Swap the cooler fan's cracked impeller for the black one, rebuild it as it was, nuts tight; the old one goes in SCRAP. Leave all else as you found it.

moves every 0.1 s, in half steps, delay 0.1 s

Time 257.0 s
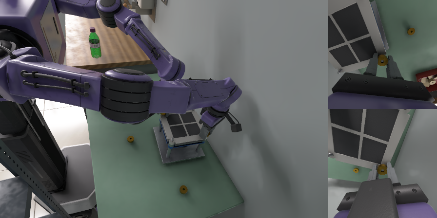C545 R557642356500600500573500568027e489561315 L516642380500600500403500524027e457567436

L500500500500500500500
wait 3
R500498500500544500500 L500500500500544500500
R500498500500586500500e501492506 L500500500500586500500
R500498500500622500500 L500500500500622500500
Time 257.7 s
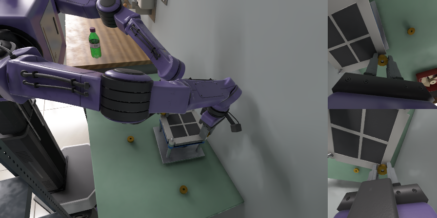C545 R557642356500600500576500565027e489561315 L516642380500600500404500528027e457567436

R500498500500634500500e500488507 L500500500500634500500e501518508
R500498500500638500500 L500500500500638500500
R499498502500640500500 L500500500500640500500
R499498502500640500500 L500500500500638500500e500518507
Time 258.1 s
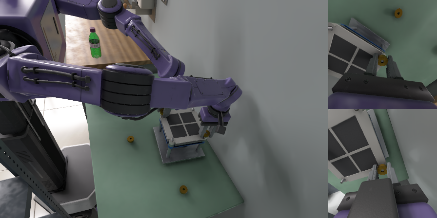C545 R557642356500600500600500499027e489559316 L516642380500600500446500584027e458570438

R497498500500638500500 L500500500500638500500
R497498500500638500500 L500500500500638500500
R497498500500638500500 L500500500500640500500e499520504
R497498500500640500500 L500500500500640500500
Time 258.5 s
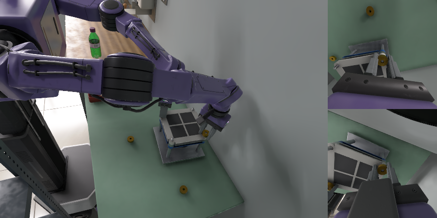C545 R557642356499600500570500429027e489555319 L516642380500600500521500598027e458572439

R497498500500640500500 L499500502500640500500
R497498500500638500500e499478519 L499500502500638500500e502518501
R497498500500638500500 L499500502500638500500
R499498502500638500500 L500500500500638500500
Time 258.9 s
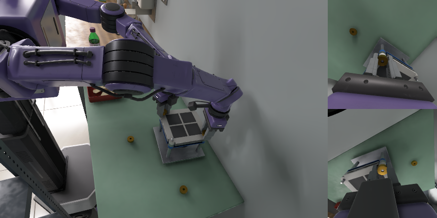C545 R558642356499600500499500400027e489551323 L516642380500600500584500554027e458575439

R499498502500640500500 L500500500500638500500e497518500
R499498502500640500500 L500500500500640500500
R499498502500638500500e497482525 L500500500500640500500
R499498502500638500500 L500500500500640500500
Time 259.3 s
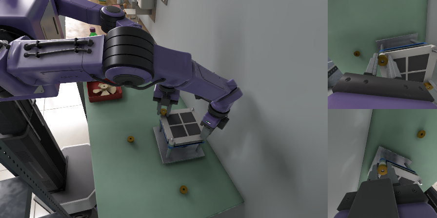C545 R557642356499600501429500430027e489548328 L516642380500600500598500479027e457578439

R499498502500630500500 L500500500500632500500e498514496
R499498502500596500500 L500500500500594500500
R499498502500554500513 L500500500500552500513
L500500500500520500500
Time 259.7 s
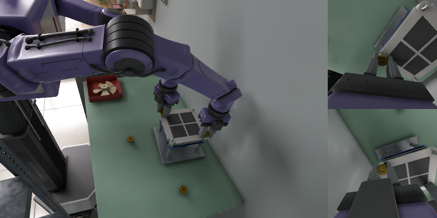C545 R557642356500600501400500495027e488546332 L516642380500600500559500419027e457580439

hold
hold
R500500500500492500500 L499500502500492500500
R500500500500456500500 L500500500500456500500
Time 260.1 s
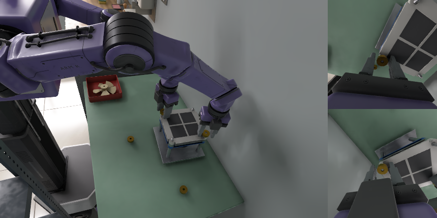C545 R557642356500600501400500504040e488545333 L516642380500600500552500414040e457580439

R500500500500414500500 L500500500500414500500e501494498
R499500502498380499500 L500500500500380500500
R498502499498366499500e503518465 L500500500500366500500
R500500500500362500500 L499500502500362500500
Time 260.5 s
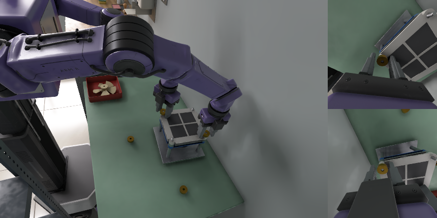C545 R557642356500600501405500468040e488546330 L516642380500600500579500439040e457579439

R500500500500362500500 L499500502500362500500e502490501
R500500500499362502500 L499500502500362500500
R500500500500362500500 L500500500500362500500
R500500500500362500500e502522474 L500500500500362500500e501486496
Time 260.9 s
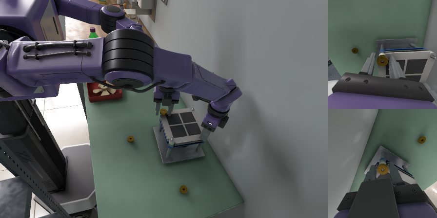C545 R557642356500600500456500410040e489549325 L516642380501600500599499512040e458577440

R500500500500362500500 L500500500500360500500
R500498500500362500500 L500500500499360502500
R500500500500362500500e499524477 L500500503500360500500e500488497
R502500501500362500500 L502500501500362500500
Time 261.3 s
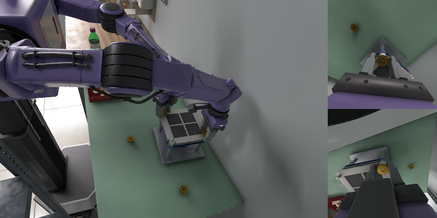C545 R557642356499600500532500405040e489553321 L516642380500600500562500579040e458574439

R500502500498362499500 L500500500500362500500
R501500498498362499500 L501500498500362500500e498486496
R498500499500362500500 L500500500500362500500
R500500500500360500500 L502500501500360500500
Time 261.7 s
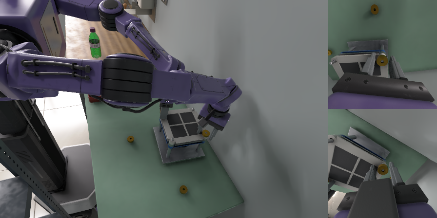C545 R557642356500600500589500455040e489556318 L516642380500600500488500599040e458571438

R502500501500360500500 L502500501500360500500e501484496
R500500500500360500500e502524484 L502500501500360500500
R500500500500368500500 L499500502500368500500
R500500500500406500500 L500500500500406500500
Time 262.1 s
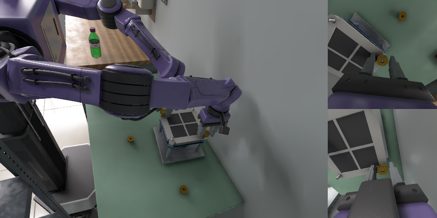C545 R557642356500600500597500523040e489560316 L516642380500600501428500569040e457569437

R500500500498448499500 L500500500500448500500
hold
R500500500500496500460 L499500502500494500460
R500500500500500500500
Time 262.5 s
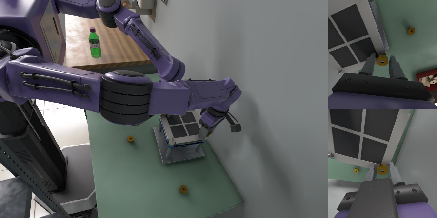C545 R557642356500600500574500568040e489562314 L516642380500600500403500524040e457567436

hold
R500500500
hold
hold
R500500500500538500500 L500500500500544500500
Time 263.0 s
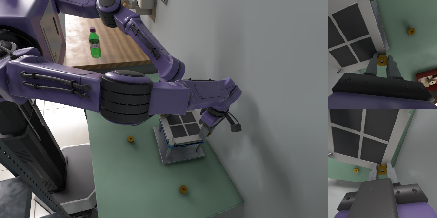C545 R557642356500600500573500568027e489562314 L516642380500600500403500524027e457567436

R500500500500578500500 L500500500500588500500e502514507
R500500500500608500500 L500500500500624500500
R500500500500620500500 L500500500500634500500
R500500500500622500500e502484511 L500500500500636500500e503518510
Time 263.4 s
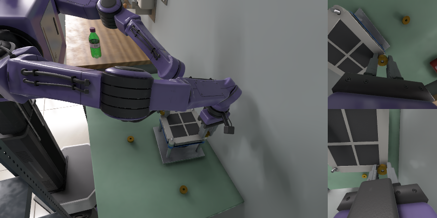C545 R557642356500600500594500533027e489560315 L516642380500600501424500565027e457569437

R500500500500622500500 L500500500500638500500
R498500499500622500500 L500500500500638500500
R498500499500622500500 L500500500500638500500e501518506
R497500500500624500500 L499500502500638500500
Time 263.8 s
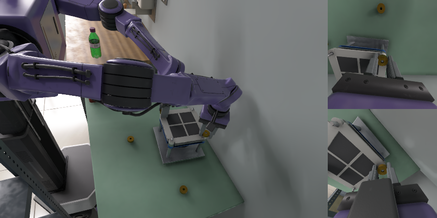C545 R557642356500600500594500465027e489557318 L516642380500600500491500600027e458571438

R497500500500622500500e499484512 L499500502500638500500
R497500500500622500500 L499500502500640500500
R497500500500622500500 L499500502500640500500e500520503
R497500500500622500500 L499500502500638500500
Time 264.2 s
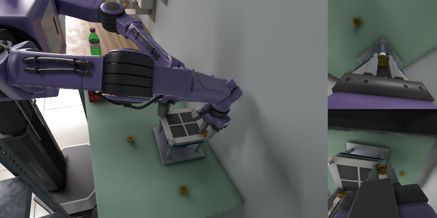C545 R558642356499600500550500413027e489555320 L516642380500600500564500577027e458574439

R497500500500624500500 L499500502500638500500
R497500500500622500500 L499502502500638500500e500520497
R497500500500622500500e499482519 L500502500500640500500
R497500500500622500500 L500502500500640500500
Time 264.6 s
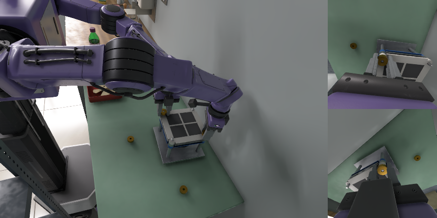C545 R558642356499600500483500401027e489551324 L516642380500600500599500510027e458576439

R496500502500616500500 L500502500500632500500
R498500503500584500500 L500502500500596500500
R498500503500552500500 L500502500500558500500
R498500503500544500500 L500502500500546500500
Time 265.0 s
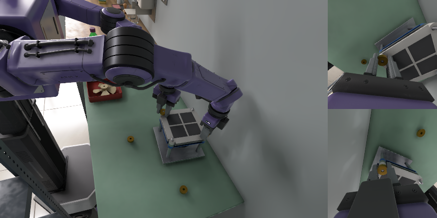C545 R558642356499600500434500425027e489549327 L516642380500600500586500450027e457578439

R498500503500550500500 L500502500500552500500e497512500
R498500503500544500500 L500502500500546500500
R498500503500528500500
hold
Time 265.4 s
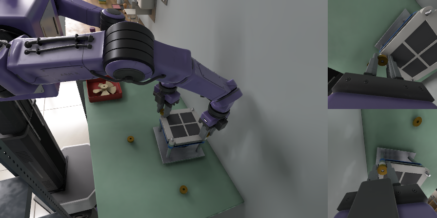C545 R557642356500600501416500446027e489548329 L516642380500600500569500427027e457579439

hold
hold
R498500503500500500513 L500502500500502500513
hold
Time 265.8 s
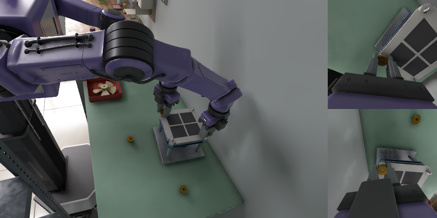C545 R557642356500600500414500449027e489547329 L516642380500600500567500426028e457580439

R499500502500500500500 L500502500
hold
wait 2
R499480502500486500500 L498478503
R494460501500470500500e491480478 L497456510
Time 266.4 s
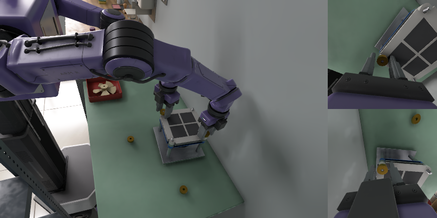C545 R557642356500600500414500449040e489547329 L516642380500600500566500425040e457580439

R472448504500450500500 L492442538
R444448508500436500500 L483446570
R416460513500426500500 L477458602e507482629
R398470517500418500500 L471470620e497490639
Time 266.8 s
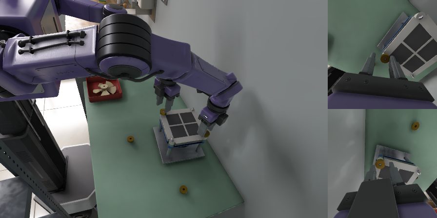C545 R554636356500600501428500431040e486542325 L515635384500600500566500425040e459576447

R387484519499414502500 L470480632e486496641
R384494519499412502500 L469486633e475498635
R383504518499412502500e466476445 L469492633e467498629
R384510516499412502500 L469496633e457502622
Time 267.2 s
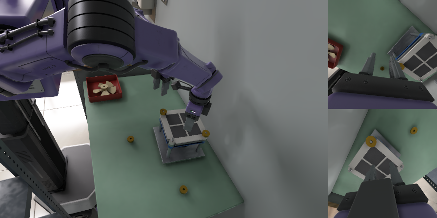C545 R537632359500600500467500406040e480533316 L510631405501600500566499425040e457575470

R384516516502412501500 L469500633e449502616
R385522517500412503500 L470500632e447500605
R387530516500414503500 L473502621e444504593
R389538515499414502500 L476502607
